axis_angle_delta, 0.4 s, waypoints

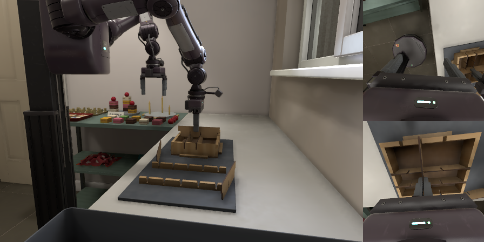R 494 -93 84, -1 1 -100, -29 -96 -1, 2. L 321 152 210, -1 0 -100, 84 -54 0, 110. Base. Camera 345 -1030 301, 9 98 -19, 100 -9 0

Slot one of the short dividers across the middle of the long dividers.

right position: 0.0 -0.1 -1.1; rotation: -0.66 -0.70 0.29 0.2; gripper: 0.0
left position: 0.0 0.0 0.0; rotation: 0.99 0.16 -0.05 0.1
base: 0.0 0.0 0.0
